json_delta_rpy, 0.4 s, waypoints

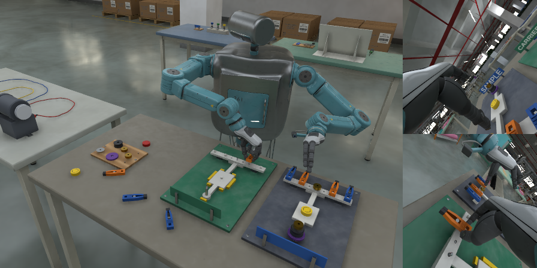R 486 80 65, 0 0 -100, 25 97 1, 7, tips 15 31 124, 15 62 125, 6 45 63. L 571 290 131, 70 8 -71, -71 19 -68, 96, tips 15 12 123, 21 -106 124, 4 -106 125. Base. Camera 1479 175 748, -82 -25 -51, -30 95 2

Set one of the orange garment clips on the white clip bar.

{"right": {"position": {"x": -0.2, "y": 1.1, "z": -1.5}, "rotation": {"roll": -0.5, "pitch": 1.2, "yaw": 0.5}, "grip": 0.00, "thumb": {"thumb_x": 1.8, "thumb_y": 21.8, "thumb_z": -8.0}, "index": {"index_x": 4.0, "index_y": -19.1, "index_z": -7.2}, "middle": {"middle_x": 0.0, "middle_y": 0.0, "middle_z": -0.1}}, "left": {"position": {"x": -0.2, "y": -0.1, "z": 0.3}, "index": {"index_x": 0.0, "index_y": 0.1, "index_z": 0.0}, "middle": {"middle_x": 0.0, "middle_y": 0.1, "middle_z": 0.0}}}
